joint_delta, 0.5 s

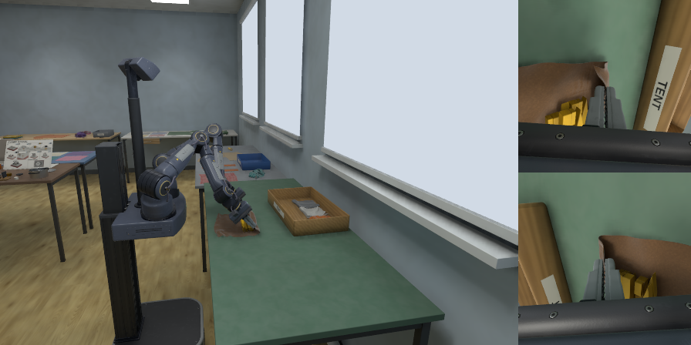R joints -53 80 -63 123 -31 -41 -21, 508 -161 45, 65 0 -76, -76 0 -65, 2. L joints 0 60 21 117 -135 54 40, 515 68 47, 68 1 -73, 73 1 68, 2. Torso joints 595. Base. Camera 260 -1587 688, 19 95 -25, 98 -19 0

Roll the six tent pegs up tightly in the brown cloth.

R468575498555650396455499 L498523496548416598577498 B500500500
